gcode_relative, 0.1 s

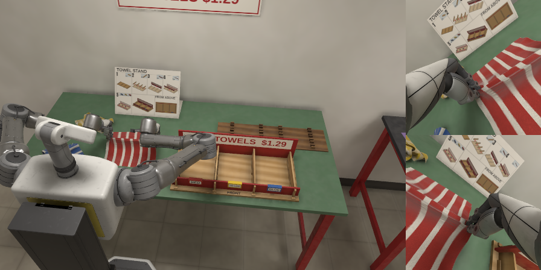R 674 -107 86, 0 0 -100, 100 2 0, 0, tips 17 41 134, 26 52 135, 6 52 134, -11 47 60. L 671 145 85, -1 0 -100, -100 -2 1, 0, tips 17 -40 134, 26 -53 135, 6 -51 135, -11 -47 60. Base. Camera -565 -500 1363, 71 6 -70, 10 -99 1

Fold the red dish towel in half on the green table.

T1 G91 G1 X0.9 Y-0.4 Z11.5
T2 G91 G1 X1.5 Y0.7 Z11.3
